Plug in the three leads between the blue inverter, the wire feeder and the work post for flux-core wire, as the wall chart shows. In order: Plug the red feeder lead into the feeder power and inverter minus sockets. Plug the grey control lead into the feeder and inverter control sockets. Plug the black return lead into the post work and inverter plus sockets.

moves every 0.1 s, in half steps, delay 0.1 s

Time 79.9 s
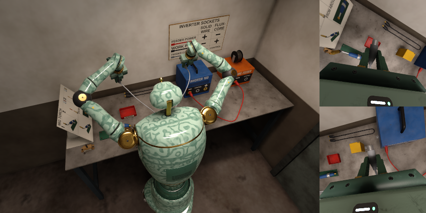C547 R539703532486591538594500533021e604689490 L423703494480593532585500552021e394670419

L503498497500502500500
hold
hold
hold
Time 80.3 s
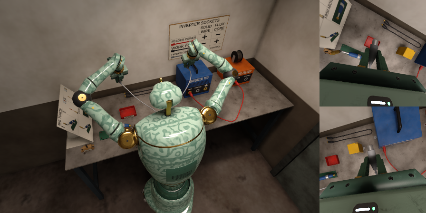C547 R540703532487591539595500532021e605689490 L423703494481593532586500551021e394670419

hold
hold
hold
hold
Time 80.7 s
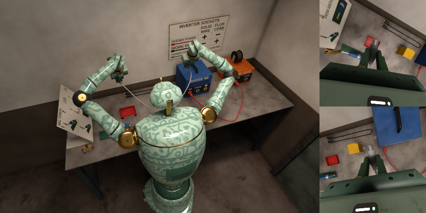C547 R540703532487591539595500532021e605689490 L423703494481593532586500551021e394670419

hold
hold
hold
hold
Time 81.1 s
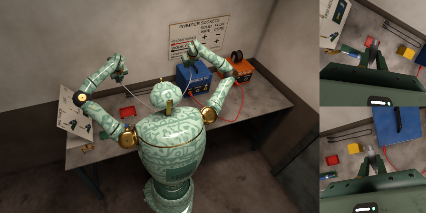C547 R540703532487591539595500532021e605689490 L423703494481593532586500551021e394670419

hold
hold
B499498500
B498492500
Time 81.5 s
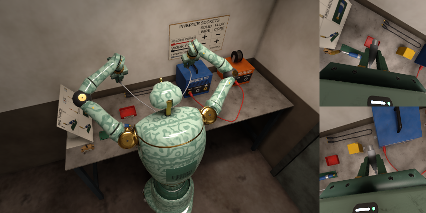C547 R540703532487591538595500532021e605689490 L423703494481593532586500551021e394670419

B496483500
B493475500
B491469500
B489463500
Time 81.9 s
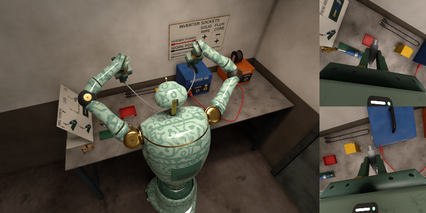C547 R551703533487591538595500532021e615689490 L434703495481593532586500551021e405670420

B488458500
B487454500
B486452499
B486452500
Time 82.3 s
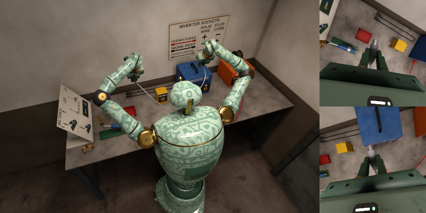C547 R571703534487591538595500532021e636689491 L454703496481593532586500551021e425670421

B487453500
B488456500
B488460500
B490466500
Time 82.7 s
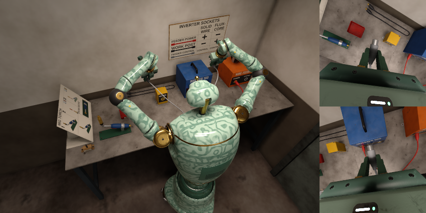C547 R591703535487591538595500532021e656689492 L475703497481593532586500551021e445670422

B492472500
B494479500
B496487499
L496500499 B499494499
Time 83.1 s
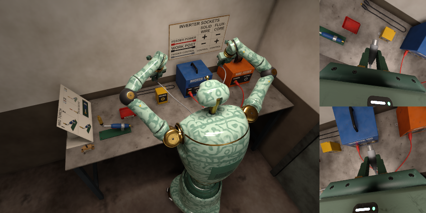C547 R601703535487591538595500532021e665689492 L485703497481593532586500551021e455670422

B501493500
B502485500
B502475500
B503466500
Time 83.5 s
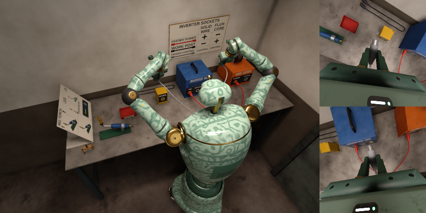C547 R606703538488591539595499531021e671689495 L489703500481593532586500551021e460670425

B504458500
B505451500
B505446501
B505442501
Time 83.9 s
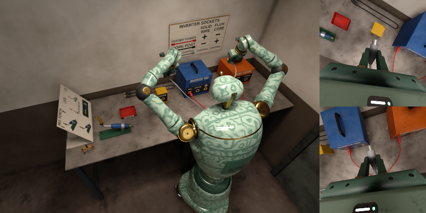C547 R625703546487591539595500532021e690689504 L509703508481593532586500551021e480670433

B506441500
B506441500
B505443500
B505447500
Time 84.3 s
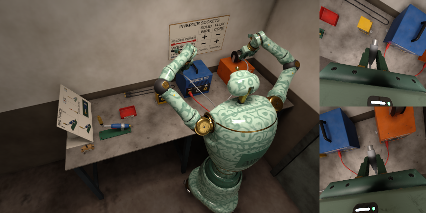C547 R649703557487591538595500532021e714689514 L532703519481593532586500551021e503670444

B504453500
B504460500
B503467500
B502477500
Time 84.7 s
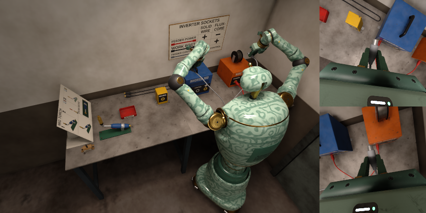C547 R665703564487591538595500532021e730689521 L549703526481593532586500551021e519670451

B501487500
hold
hold
hold
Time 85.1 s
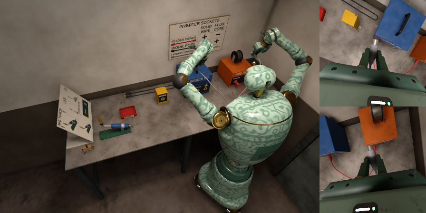C547 R668703565487591539595500532021e733689523 L552703527481593532586500551021e522670452

hold
hold
hold
hold
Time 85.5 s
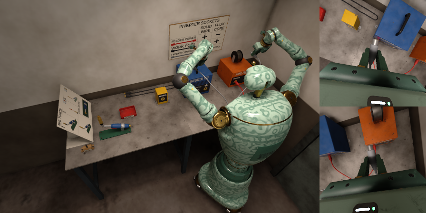C547 R668703565487591539595500532021e733689523 L552703527481593532586500551021e522670452

hold
hold
hold
hold
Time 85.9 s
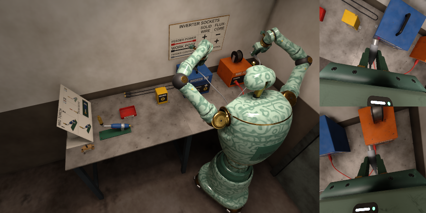C547 R668703565487591539595500532021e733689523 L552703527481593532586500551021e522670452

hold
R506516500 L504516499500502500500
R514538503 L508538503498504499500
R523568508 L515568507498508499500
R530590510498500499500 L518590508499512497500
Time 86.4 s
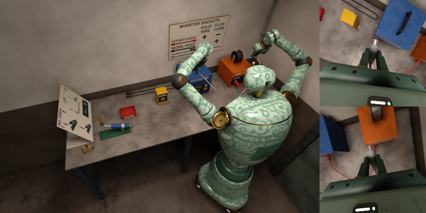C547 R670708566487591539595500532021e737695522 L553709527481593531587500550021e520673454

R536602512 L520604509497514497500
R536606512498502499500 L522608510497514497500
R537608510 L524612510496512499500
R537606510498500499500 L522610510496512499500
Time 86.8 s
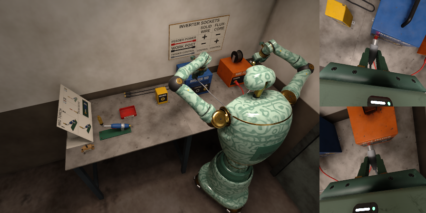C547 R677731568488592538595500531021e746708518 L557732530486594531591500541021e516684461

R537606510 L520606509497512497500
R534604512 L520600511499512497500
R530598512498502499500 L515592511
R527592513 L512584515500504500500
